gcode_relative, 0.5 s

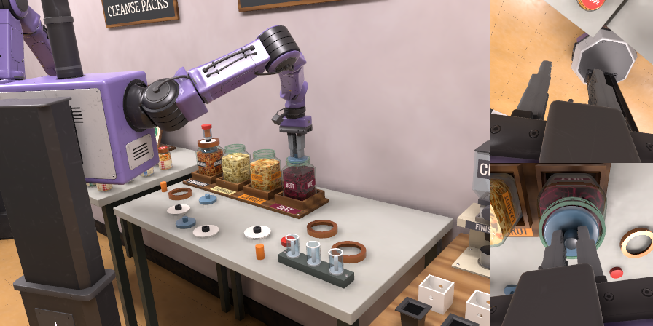R 518 -437 171, 0 0 -100, -25 -97 0, 17. L 380 330 262, 0 0 -100, 0 -100 0, 46. Base. Camera -824 -778 593, 89 35 -30, 34 -94 -9

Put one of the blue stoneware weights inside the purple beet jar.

T1 G91 G1 X-0.1 Y-0.2 Z-21.6 A0.0 B0.0 C0.0 S9.8
